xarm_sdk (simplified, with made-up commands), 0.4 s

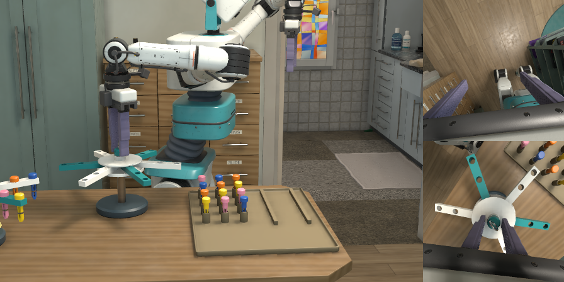R -66 -583 168, 0 0 -100, 71 -71 0, 40. L 320 190 292, 0 0 -100, 0 -100 0, 128. Base. Camera 495 -2139 620, -19 95 -25, 98 20 0
right.set_servo_cartesian([-66.2, -582.8, 168.5, -179.7, 0.0, 45.0])
right.set_gripper_position(264)
left.set_servo_cartesian([320.1, 190.1, 291.8, 180.0, 0.0, 0.0])
left.set_gripper_position(850)
base.move(0.0, 0.0, 0.0)

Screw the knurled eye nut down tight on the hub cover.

right.set_servo_cartesian([-65.7, -582.3, 168.5, -179.8, 0.0, 87.1])
left.set_servo_cartesian([320.2, 190.2, 291.8, 180.0, 0.0, 0.0])
base.move(-0.1, 0.0, 0.0)
